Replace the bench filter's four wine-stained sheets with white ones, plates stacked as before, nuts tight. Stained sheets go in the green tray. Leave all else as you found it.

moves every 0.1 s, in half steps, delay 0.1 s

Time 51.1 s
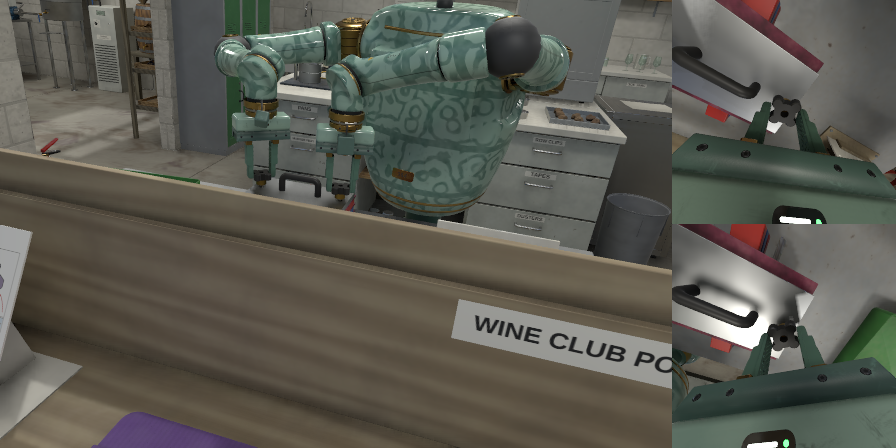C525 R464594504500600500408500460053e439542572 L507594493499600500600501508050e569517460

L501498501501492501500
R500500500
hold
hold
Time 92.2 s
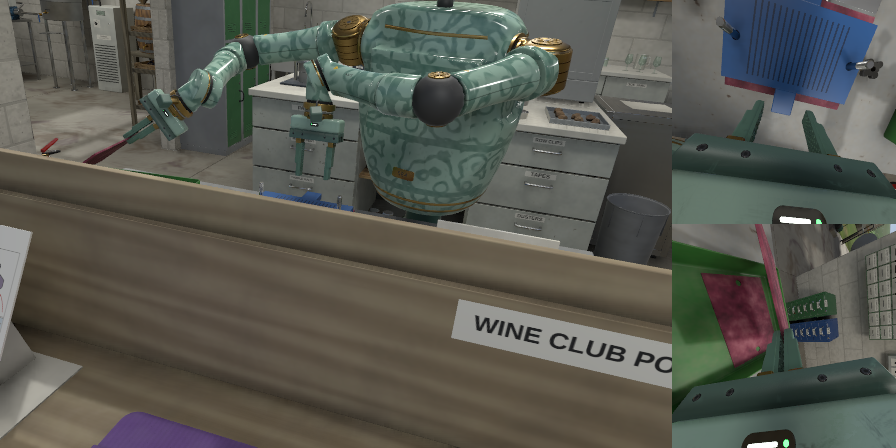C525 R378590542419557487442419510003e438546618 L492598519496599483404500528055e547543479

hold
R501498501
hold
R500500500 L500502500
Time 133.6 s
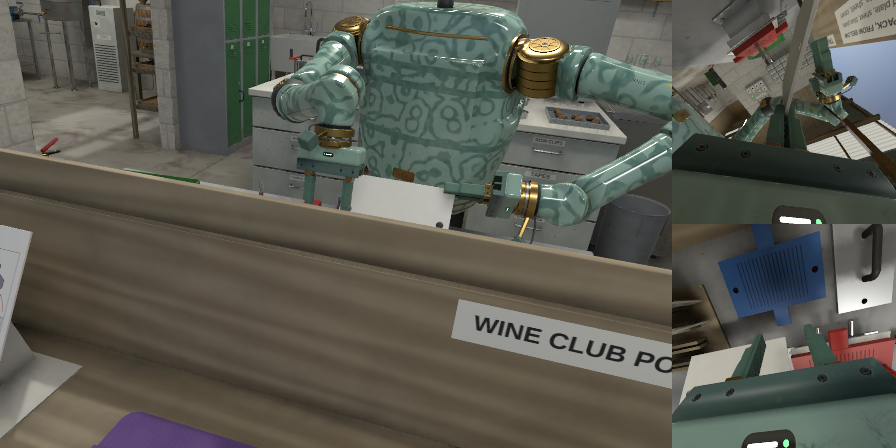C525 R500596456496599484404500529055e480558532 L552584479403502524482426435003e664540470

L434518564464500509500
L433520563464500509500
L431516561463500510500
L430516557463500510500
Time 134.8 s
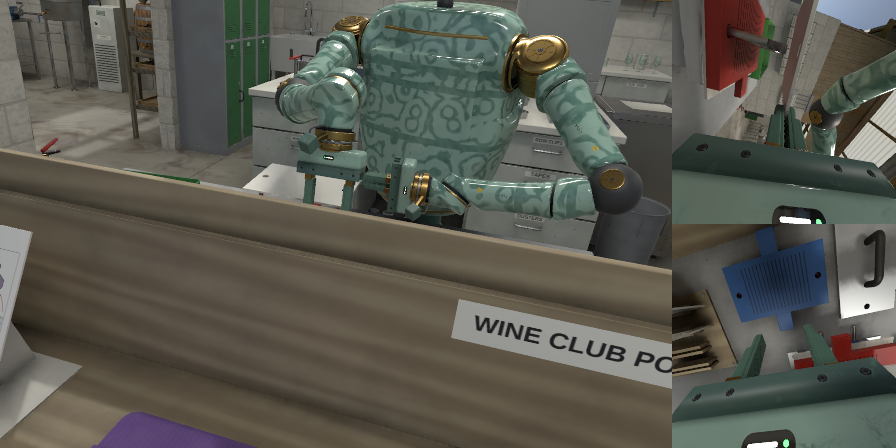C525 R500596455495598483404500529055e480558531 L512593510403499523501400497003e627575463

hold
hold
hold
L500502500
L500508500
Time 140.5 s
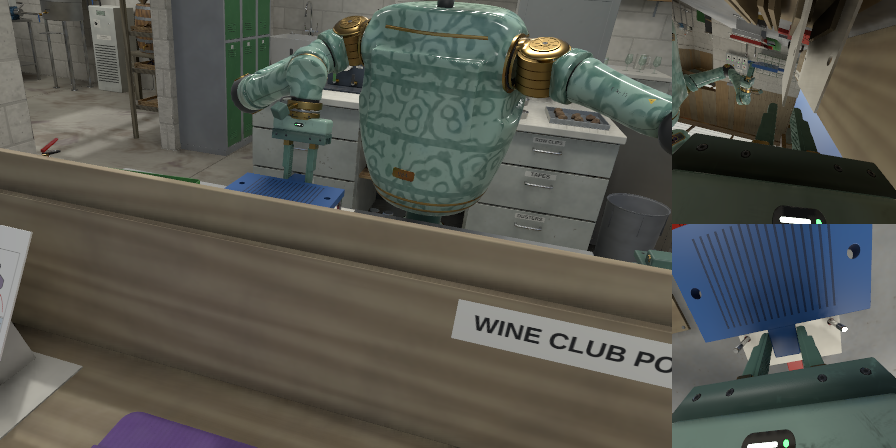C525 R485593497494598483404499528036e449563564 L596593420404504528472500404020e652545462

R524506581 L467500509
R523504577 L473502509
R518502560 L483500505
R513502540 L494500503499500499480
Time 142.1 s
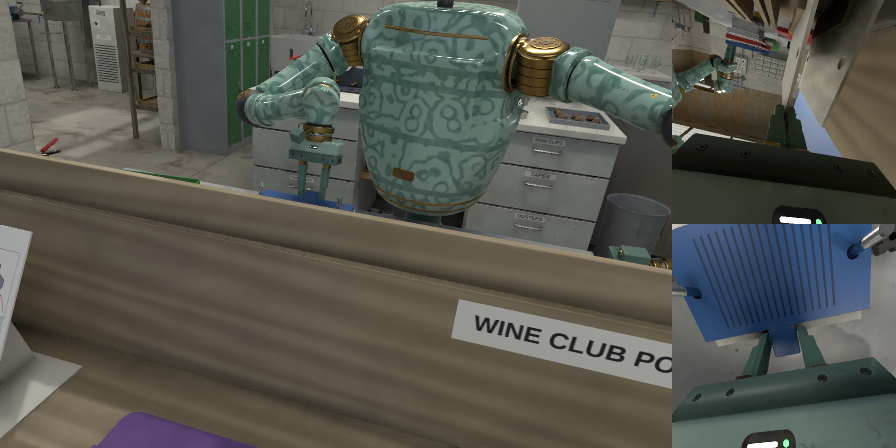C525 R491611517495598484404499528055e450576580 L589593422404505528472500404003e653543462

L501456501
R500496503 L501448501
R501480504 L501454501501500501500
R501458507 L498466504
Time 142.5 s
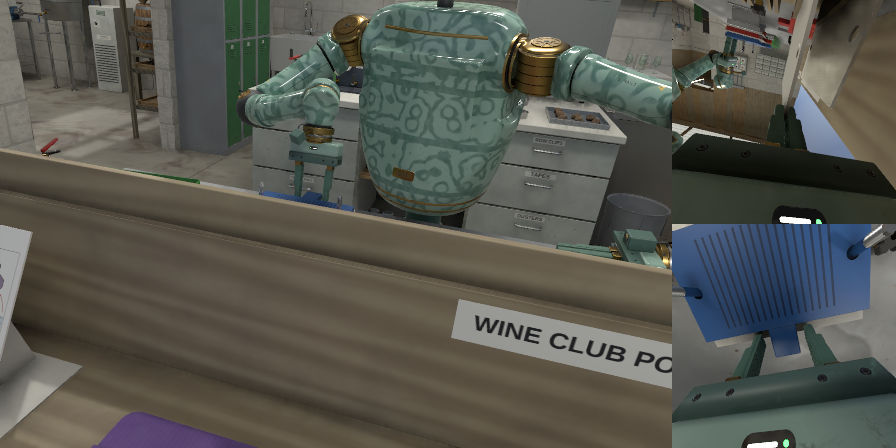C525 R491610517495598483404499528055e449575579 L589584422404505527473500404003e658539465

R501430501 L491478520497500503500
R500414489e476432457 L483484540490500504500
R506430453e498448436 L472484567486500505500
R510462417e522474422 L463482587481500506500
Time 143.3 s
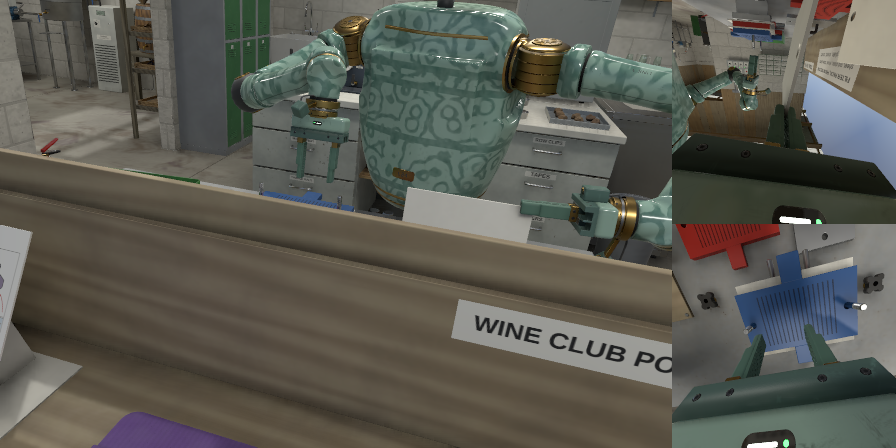C525 R494593493495599484404500528055e455562553 L577576449404504526473478406003e672535480

R518506387 L459508576467500509500
R521508387 L464512564463500510500
R521512393 L467516556461500511500
R519514400 L466520554461502511500
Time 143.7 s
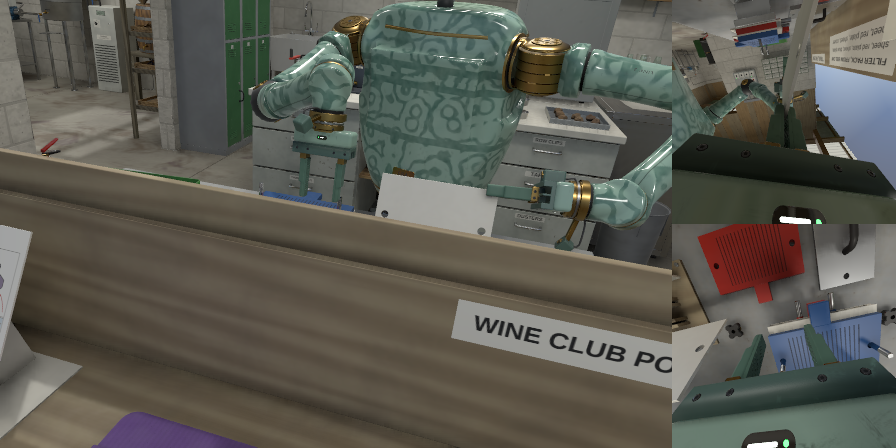C525 R497594470495599484404500529055e471562538 L569578464403503525476455414003e673535481

R514512424 L464522553461502511500
R510508449 L464524553462500509500
R505504476 L463524551460500510500
L461524552460500510500
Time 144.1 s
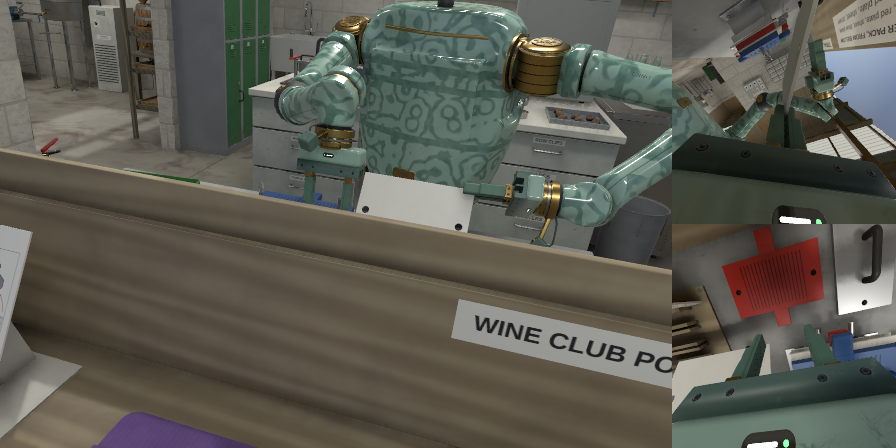C525 R500596456495599484404500529055e481559531 L562583475403503524481431430003e669537476

L460524548461500511500
L457522548461500511500
L447520552463500510500
L432518559463500510500
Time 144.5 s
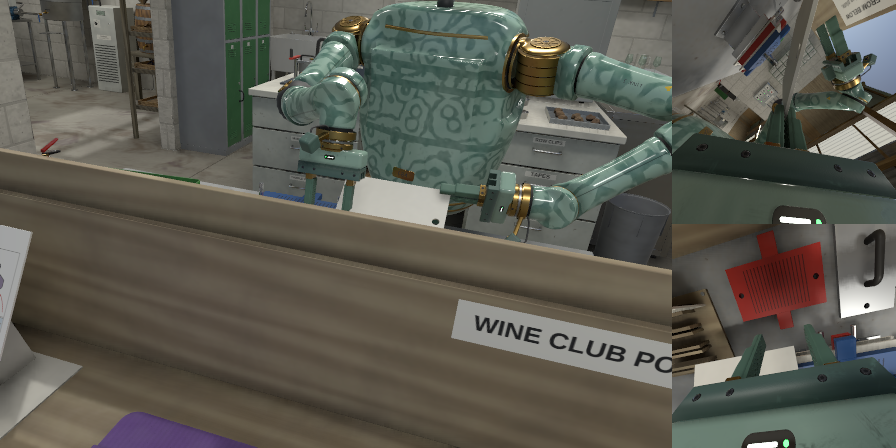C525 R500596456495598483404500529055e481560532 L554587484403501524487415449003e663540470

L416516559464500509500
L405512559467500509500
L400510558467500509500
L402510556469500507500
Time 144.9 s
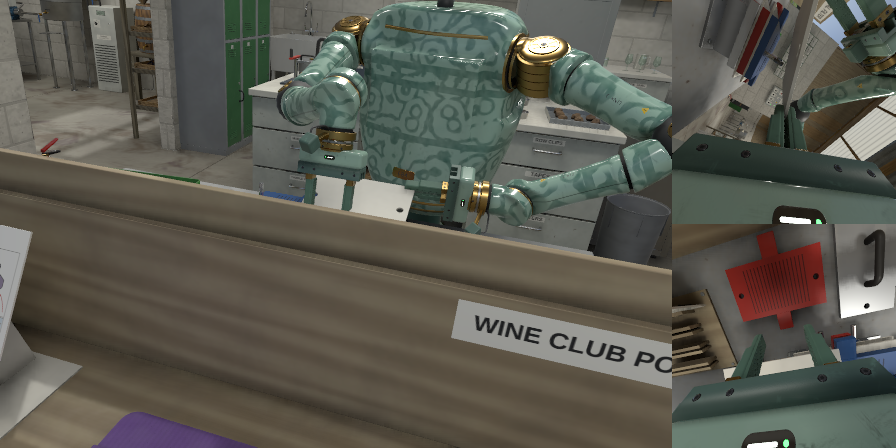C525 R500596456495598483404500529055e481560532 L535591498403499524494404474003e644557461

L405508553469500507500
L412506549471500508500
L432504539479500506500e429548503
L452502525484498504500e441522495
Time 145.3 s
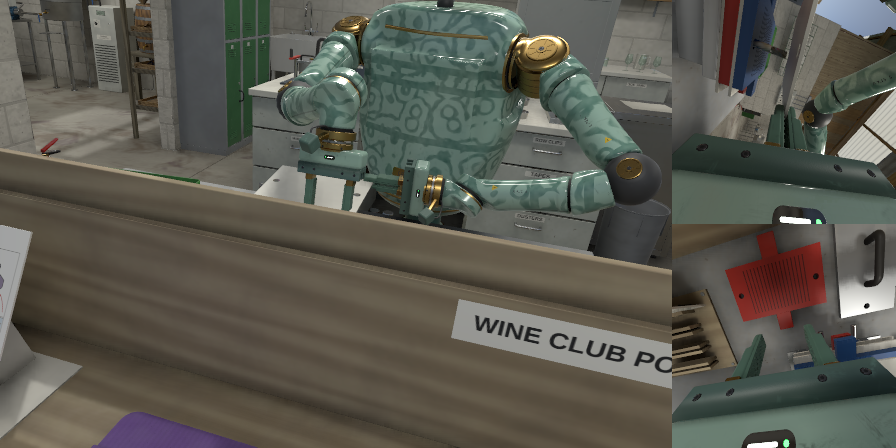C525 R500596456495598483404500529055e481560532 L516593509403499524500400494003e628572462

L477502511491498503500e466506493
hold
L500500500
R500498500
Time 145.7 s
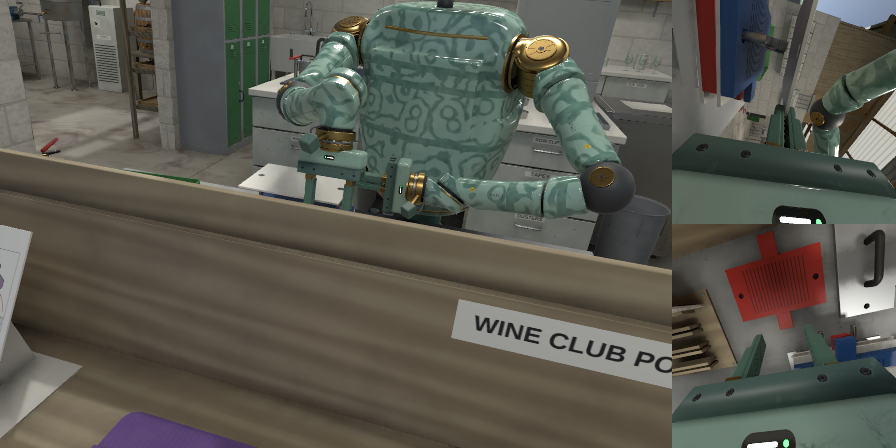C525 R500596456495598483404500529055e481560532 L511593511403499523501400498003e624573461

hold
L500502500
L500508500499500501500
L501514501
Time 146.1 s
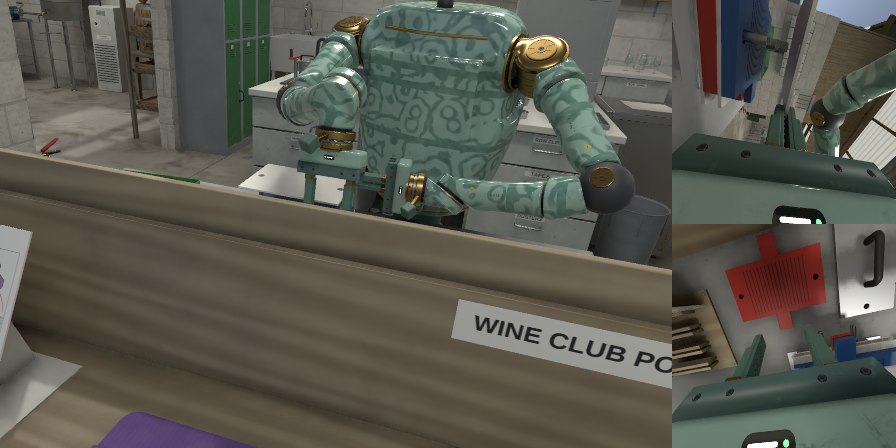C525 R500596456495598483404500529055e481560532 L511594511403498523501400499003e623574461

L501520501
L501526501
L500532500
L499536501
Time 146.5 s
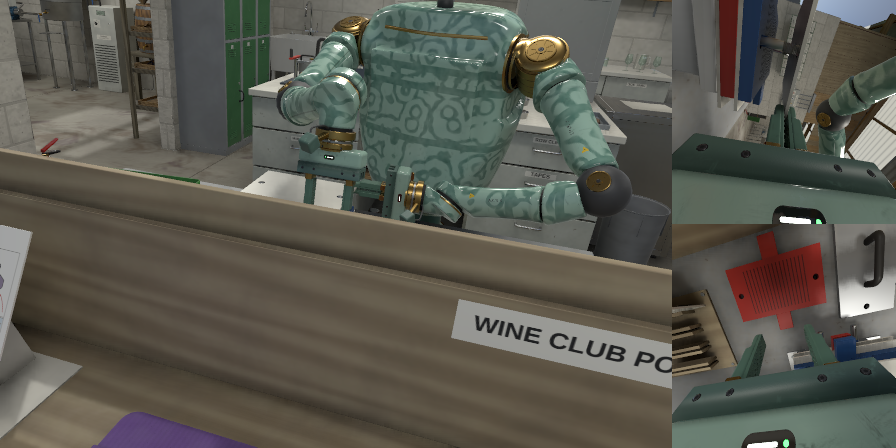C525 R500596456495598483404500529055e481560532 L511600511403498523502400499003e623576463

R500502500 L499540501
R501520501 L501534501
R503544500 L501522501499500499511
R503572500501500499500 L501510501
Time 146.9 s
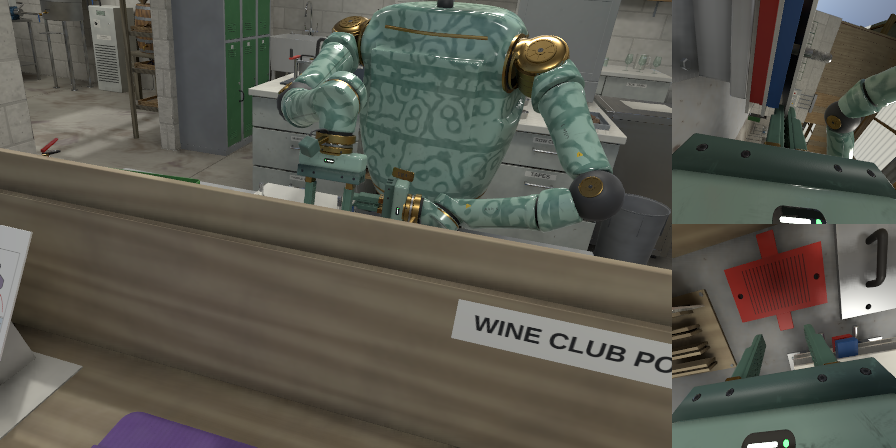C525 R500601455495598483404500529055e482562532 L511606511403498523501400499014e622579464

R506592500 L500502500500500500500
R506602500
R506596500 L503498500
R503574500 L517498498
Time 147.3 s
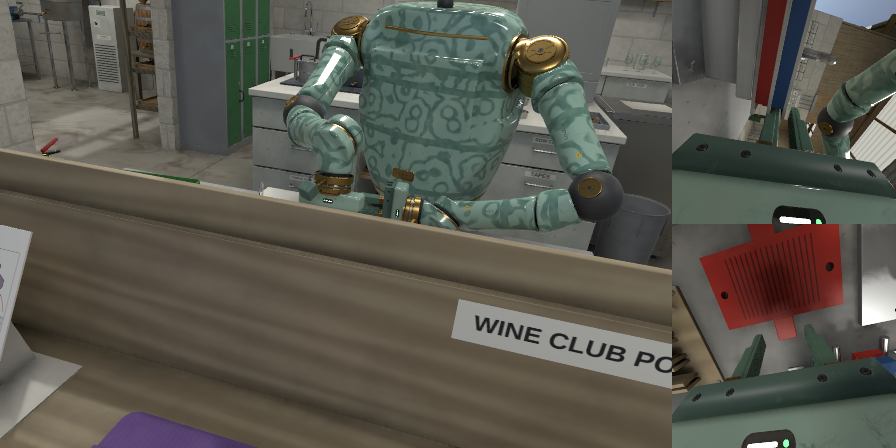C525 R501621455495599484404500529055e486569534 L511607511403498523501400499014e622579464

R503554500 L530498494
R503542500 L534500493
R501534501 L534498493501500499516
R500518500 L534492487507500499500
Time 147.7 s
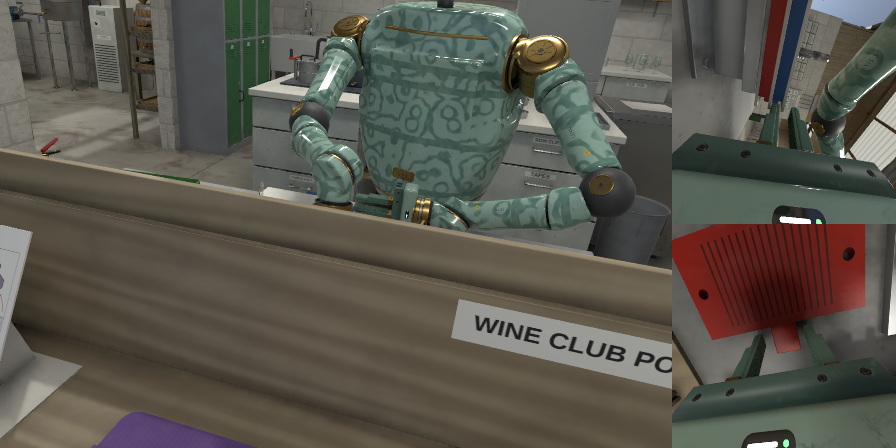C525 R501631455495599484404500529055e489572535 L518607509403499523501400499019e628576464

R500506500500500500460 L540486479513500496500
R500498500500500500460 L556478469524500494500e544446483
R501498501500500500460 L572470460531500490500e559428484
L581466452537500490500e571418491
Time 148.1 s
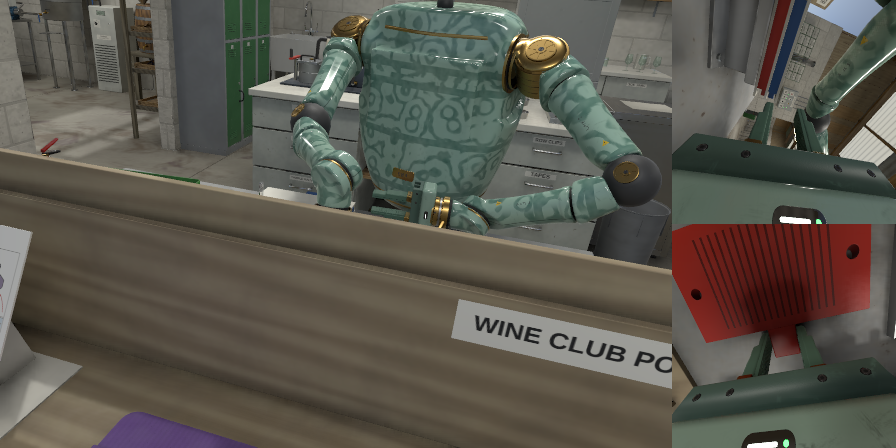C525 R501632455495599484404500529035e489572535 L529603503403500523496401483030e638565461

R501496501 L584466449539500489500e573416502
R500482500 L582468445539498489500e572416512
R500464500 L580470442539498489500e571424524
R500438500 L579474435537500490500e574436538
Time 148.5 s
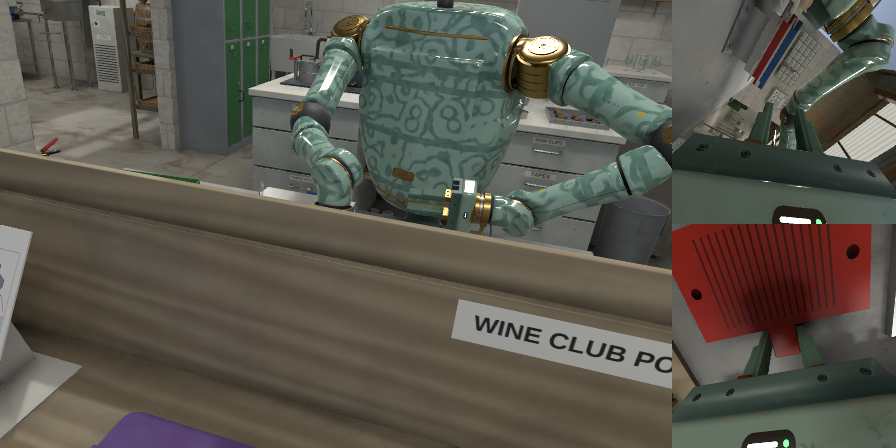C525 R501628455495599484404500529036e488571534 L546596491403503522488410457030e653548463

R499420501 L576478429537500490500e569452548
R499400501 L576482420536500491500
R497394506 L574486415534500490500
R489396518 L571488409534500490500
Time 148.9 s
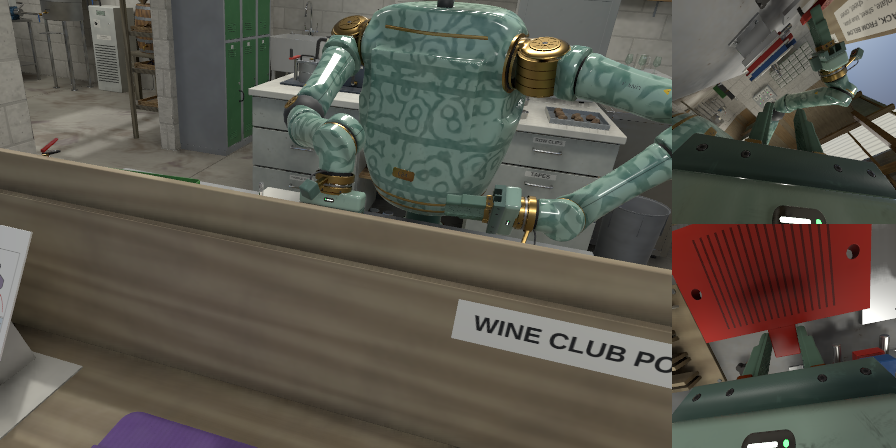C525 R501610456495599484404500529036e484566533 L562592475403504523481426436030e666539473

R482406536 L567490407533500491500
R468428563 L565492406533500491500
R459454582 L564492404531498490500
R453478596 L563492403531498490500
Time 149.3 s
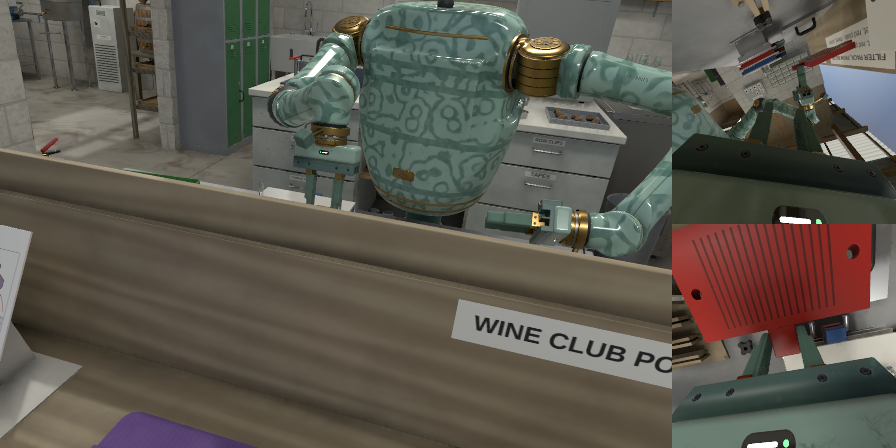C525 R496596465495598483404500529036e475564536 L574591457403506524477442422030e669537475

R453488599 L563492403533500491500
R456492593 L563492403533500491500
R460494586 L563494403531498490500
R469496567 L558494401531498490500
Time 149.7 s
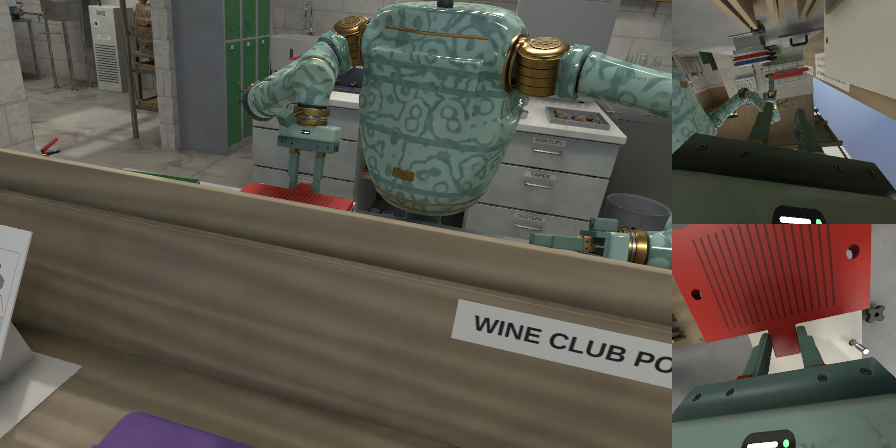C525 R486593486495599483404500529036e456564554 L589590434404508526473467410030e665538471

R479496545 L550498401534498490500e438520446
R488498522 L529506399534498490500e416534436
R496498507499500501500 L506510404531500490500
L490512427526500492500
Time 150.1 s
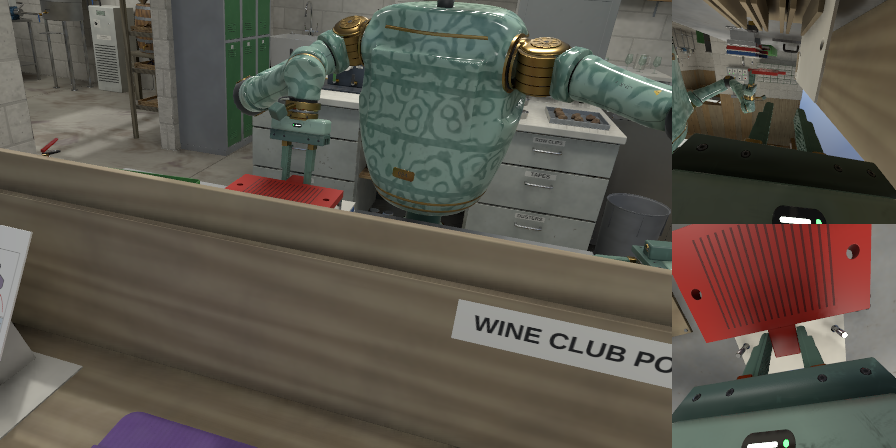C525 R483593492495599484404500529036e452564559 L597591414404509528472492404030e649545460

L483510453516498496500
L488506478507498499500
hold
hold
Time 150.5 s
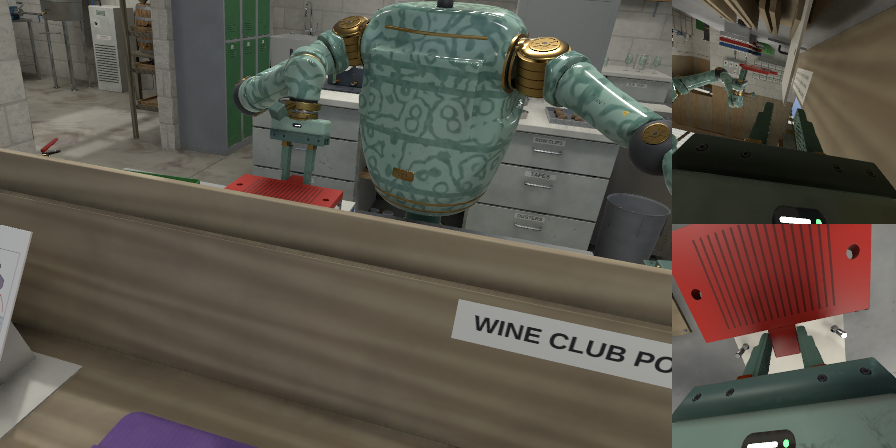C525 R483593492495599484404500529036e452564559 L595592408404509528472501404030e638553456

R501498501 L500498500
R501498504 L497498500499500501490
R505498517 L487500504
R510500534 L476502509
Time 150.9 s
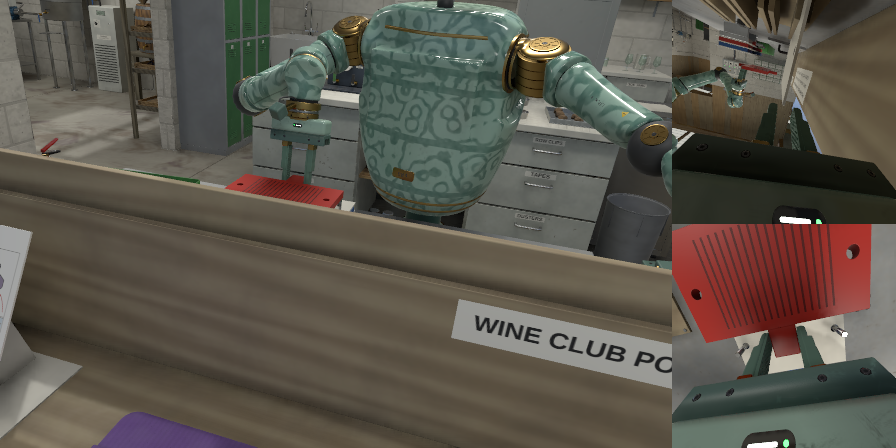C525 R484593494495599484404500529036e451564560 L593593408404509528472500404020e638552456

R516502559e483506535 L471500510
R522502576 L469500510
R521504581 L470500509
R523504577 L474502508
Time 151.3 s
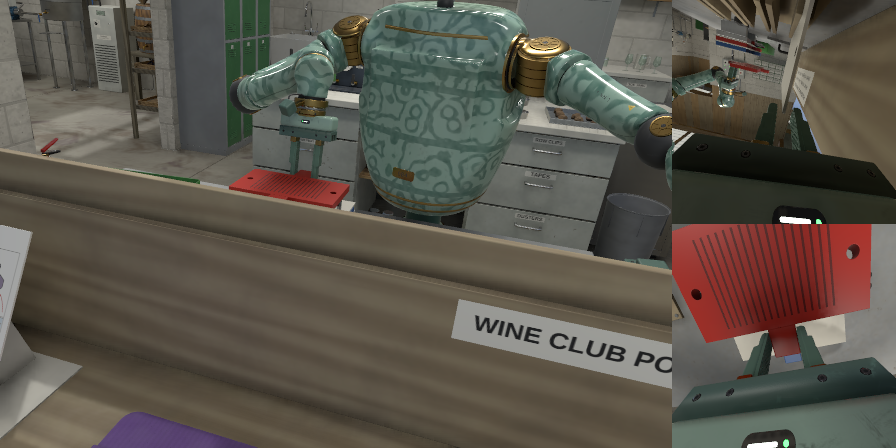C525 R488594508495598483404500529036e447564569 L587593410404509528472500404020e640549456

R518502560
R513502540 L497500503500500500480
R505508520
R501516507
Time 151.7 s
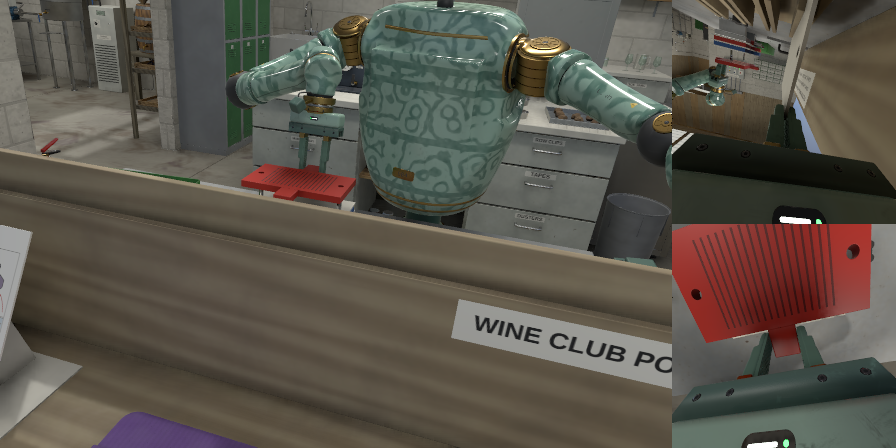C525 R491595517495599484404500529036e445564573 L585593411404509528472500404003e641549456

R500524500
R500528500e514534512 L500496500
R501532501 L500486500
R501532501 L501472501
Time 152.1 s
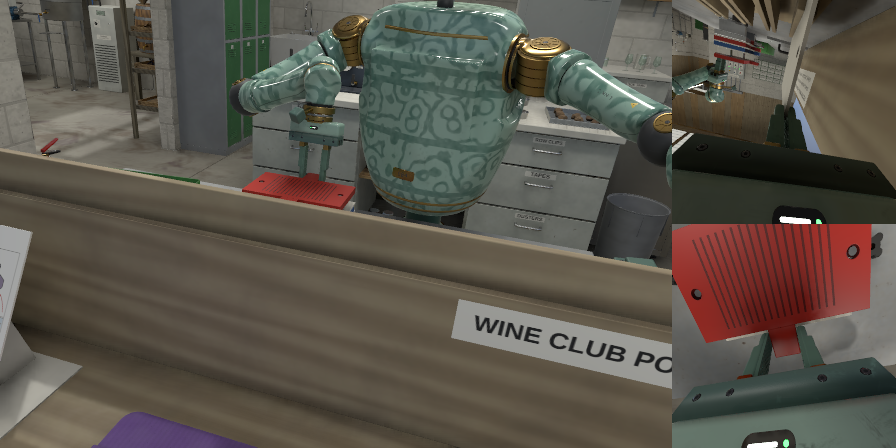C525 R491602517495599484404500529036e447570576 L585592411404509528472500404003e641548456

R501528501 L501456501
R500522500499500501519 L501446501
L501452501
L501464504
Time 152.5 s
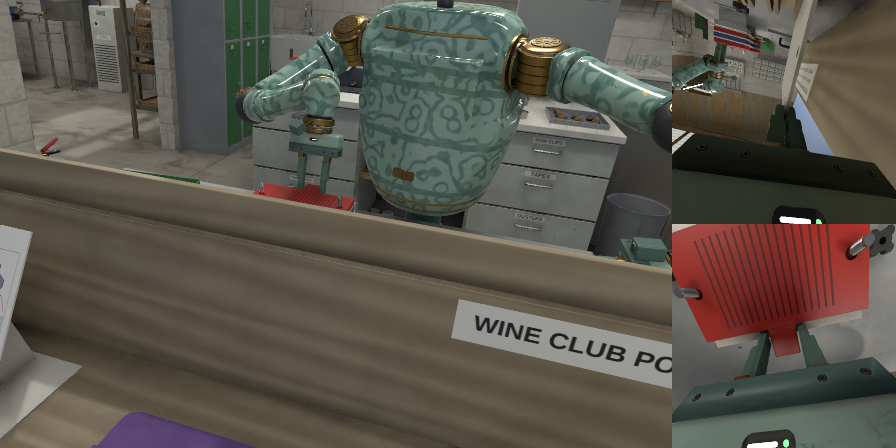C525 R491606517494599484404499529055e449574578 L585583411404509528472500404003e647542458

L504476516494500503500
R501496501 L505476531486500505500
R501482504 L510470554477500508500
R501462507500500500495 L510462573471500510500
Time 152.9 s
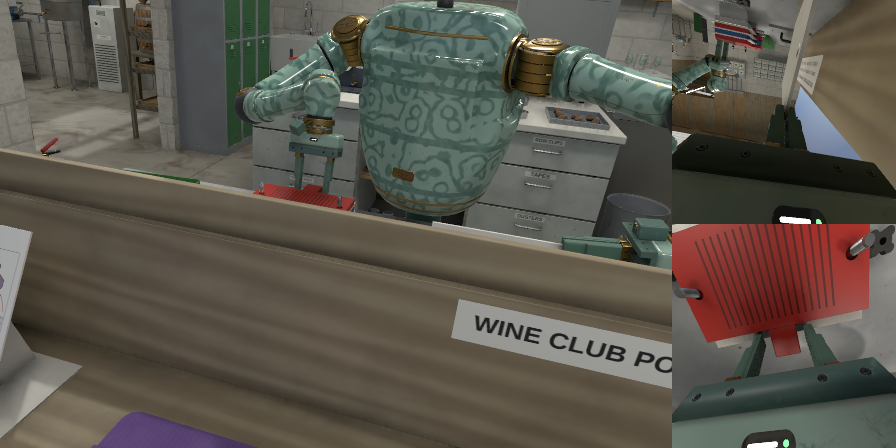C525 R491605517494598483404499529055e448573577 L586577417404509527473490404003e656538464

R491438503 L506460579466500510500
R479426487499498501500e475442479 L497464579464502512500
R462448453496500501500e494474479 L488470577464502512500
R449478422491500503500 L478478578464500512500
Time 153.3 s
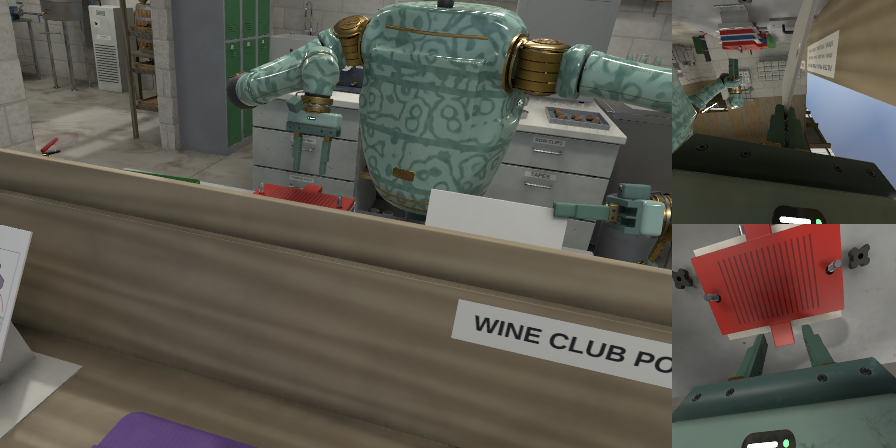C525 R487592513494598481404499529050e445563573 L586570433403508524474464410003e670535477

R444496408489500502500 L459488582463500510500e532502549
R442498403487500504500e515520484 L443496586466502510500e521506535
R442502403489500502500e537530466 L429504580469502510500
R440502400487502504500e547536459 L418512574469500510500
